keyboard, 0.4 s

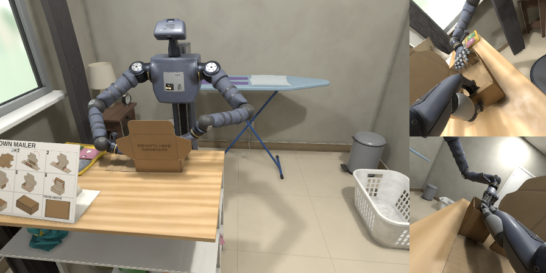R -345 732 1153, 55 83 7, 83 -54 -12, 27, tips 47 106 74, 26 143 97, 4 153 102, -17 145 98, -40 123 85. L -131 695 1124, -9 100 0, 99 9 -8, 7, tips 16 -36 122, 23 -59 124, 6 -59 122, -11 -44 56, -22 -41 51. Base. Camera 745, -2 47 88, 100 3 0

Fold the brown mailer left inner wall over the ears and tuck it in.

R> z3 L> a1 r23 z7 thumb 0 3 0 index 0 -3 0 middle 0 -2 0 ring 0 0 -1
